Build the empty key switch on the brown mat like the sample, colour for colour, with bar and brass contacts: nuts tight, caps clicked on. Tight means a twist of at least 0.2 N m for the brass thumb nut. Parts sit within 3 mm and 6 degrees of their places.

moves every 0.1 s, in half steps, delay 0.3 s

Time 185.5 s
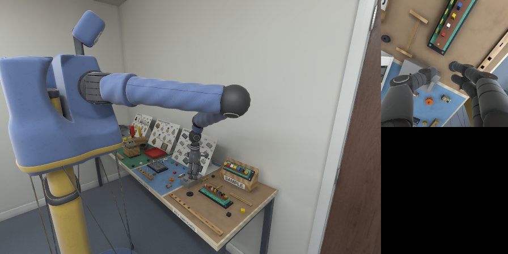C515 R508651513501600500467500405033t500472677i515527678m485527678e541522421

R413498559500464500500e509516606
R412498560500464500500e504518610
R413496561500464500500e498518612
R413498561501464502500e490516614
R413498559501464502500e486512612
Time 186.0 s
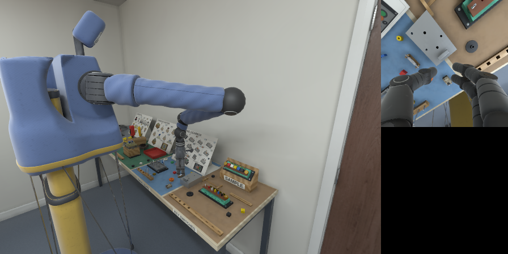C515 R485652530500600500502500400033t500472677i515527678m485527678e545525452

R413498559500464500500
R412498560500464500500
R413496561500464500500
R413500559500464500500
R415508557501464502500e457514603
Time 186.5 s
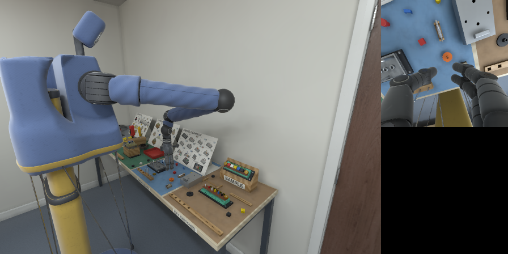C515 R459652548500600500540500408033t500472677i515527678m485527678e540531495

R419520553501464502500e454516594
R439546542500464500500e458508583
R461570525500466500500e467520554
R484566511501478502500e485532513
R496552501501490502500
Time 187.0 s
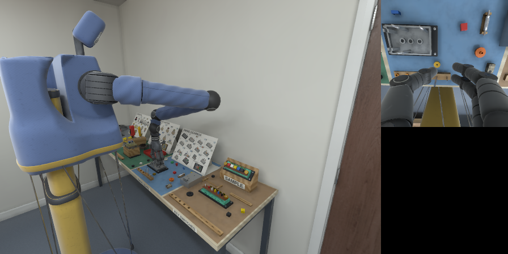C515 R438654563500600500566500425033t500472677i515527678m485527678e530534521

R500528497
hold
hold
hold
R496514498
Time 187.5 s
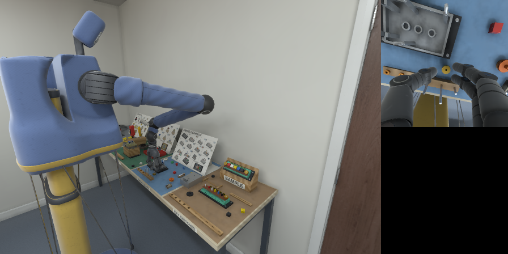C515 R433669566500600499579500439033t500472677i515527678m485527678e524541528

R495528497
R495528494
R495518497
R496510498
hold
